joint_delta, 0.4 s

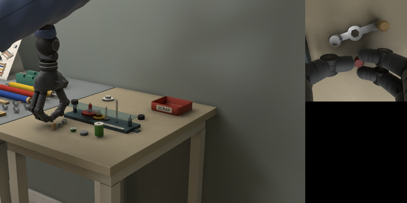R joints 121 20 -116 128 -61 15 12, 553 -9 19, -1 0 -100, -100 -5 1, 3, tips 0 -14 159, 15 12 160, -15 12 160. Torso joints 548. Base. Camera -244 -1187 506, 72 64 -29, 67 -74 2

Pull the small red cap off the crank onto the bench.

R487495495500503483450497t500502499i500499499m500499499 B500500500
